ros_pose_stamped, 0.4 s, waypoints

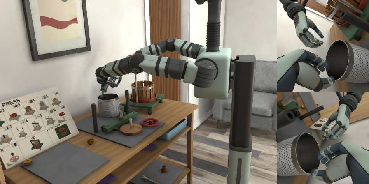R 686 -116 190, 33 6 -94, 31 94 16, 24, tips 12 21 104, 18 58 105, 3 58 105, -11 58 102. L 695 15 188, 33 -11 -94, -18 97 -18, 24, tips 12 -21 104, 17 -58 105, 4 -58 105, -10 -58 102. Base. Camera -66 1313 643, 36 -88 -30, -93 -36 -5
right_pose: {position: {x: 0.6860, y: -0.1160, z: 0.1902}, orientation: {x: 0.166, y: 0.971, z: 0.057, w: 0.160}}
right_gripper: {position: 0.0239}
right_thumb: {thumb_x: 0.0124, thumb_y: 0.0212, thumb_z: 0.1042}
right_index: {index_x: 0.0176, index_y: 0.0576, index_z: 0.1055}
right_middle: {middle_x: 0.0034, middle_y: 0.0579, middle_z: 0.1052}
right_ring: {ring_x: -0.0105, ring_y: 0.0584, ring_z: 0.1021}
left_pose: {position: {x: 0.6953, y: 0.0150, z: 0.1877}, orientation: {x: -0.106, y: 0.978, z: -0.075, w: 0.161}}
left_gripper: {position: 0.0238}
left_thumb: {thumb_x: 0.0124, thumb_y: -0.0214, thumb_z: 0.1041}
left_index: {index_x: 0.0173, index_y: -0.0579, index_z: 0.1055}
left_middle: {middle_x: 0.0037, middle_y: -0.0576, middle_z: 0.1049}
left_ring: {ring_x: -0.0105, ring_y: -0.0585, ring_z: 0.1021}
base: {forward: 0.0000, left: 0.0000, turn_left: 0.000}

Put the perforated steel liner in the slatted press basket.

right_pose: {position: {x: 0.6850, y: -0.1190, z: 0.1329}, orientation: {x: 0.167, y: 0.971, z: 0.056, w: 0.160}}
right_gripper: {position: 0.0241}
right_thumb: {thumb_x: 0.0125, thumb_y: 0.0210, thumb_z: 0.1042}
right_index: {index_x: 0.0176, index_y: 0.0580, index_z: 0.1055}
right_middle: {middle_x: 0.0034, middle_y: 0.0579, middle_z: 0.1044}
right_ring: {ring_x: -0.0106, ring_y: 0.0583, ring_z: 0.1021}
left_pose: {position: {x: 0.6934, y: 0.0121, z: 0.1327}, orientation: {x: -0.106, y: 0.978, z: -0.074, w: 0.162}}
left_gripper: {position: 0.0240}
left_thumb: {thumb_x: 0.0124, thumb_y: -0.0211, thumb_z: 0.1042}
left_index: {index_x: 0.0173, index_y: -0.0578, index_z: 0.1048}
left_middle: {middle_x: 0.0038, middle_y: -0.0578, middle_z: 0.1050}
left_ring: {ring_x: -0.0105, ring_y: -0.0584, ring_z: 0.1022}
base: {forward: -0.0001, left: -0.0001, turn_left: 0.000}
